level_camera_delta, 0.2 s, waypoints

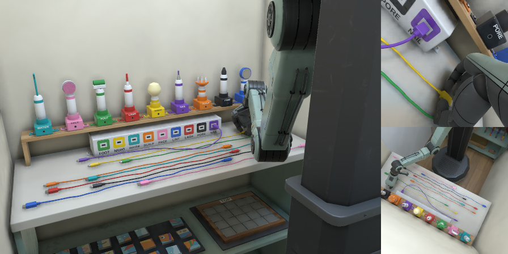R 226 533 1345, 25 96 11, -40 0 91, 10, tips 22 35 129, 23 77 130, 8 52 90, -13 48 80. Base. Camera 533, -1 35 94, 100 2 0

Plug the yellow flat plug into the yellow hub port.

R500505499499500500497t500503500i500497501m500500500r500500499 B500500500
